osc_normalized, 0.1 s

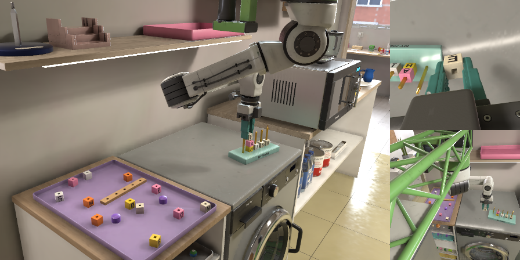R 577 -157 149, -1 0 -100, -7 100 1, 23. Base. Camera -88 896 624, 62 -70 -35, -74 -67 3

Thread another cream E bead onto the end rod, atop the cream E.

[0.029, -0.138, 0.013, -0.009, -0.014, -0.029, 0.69, 0.000, 0.000, 0.000]
